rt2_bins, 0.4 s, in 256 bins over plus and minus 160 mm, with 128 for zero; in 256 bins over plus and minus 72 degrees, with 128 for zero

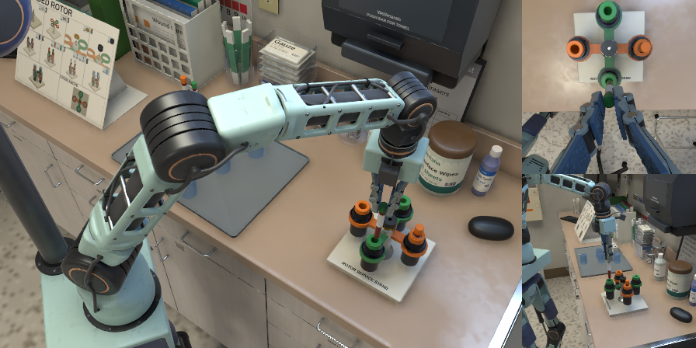R 554 -45 266, 6 6 -100, 74 -67 0, 14. Base. Camera 145 -570 1077, 20 63 -75, 94 -33 -3

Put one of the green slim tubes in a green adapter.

0 127 130 118 127 129 128 238 128 128 128
